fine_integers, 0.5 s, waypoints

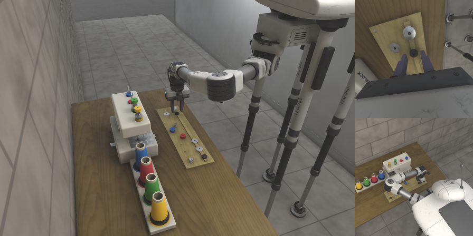R 581 -166 42, 0 0 -100, -100 1 0, 35. Base. Camera 949 869 775, -27 -77 -58, -94 33 0
58105,-16581,4160,-22115,22296,-46,3455,0,0,0

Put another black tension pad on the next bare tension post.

58192,-16521,2792,-22112,22304,-60,3455,-6,-1,-1
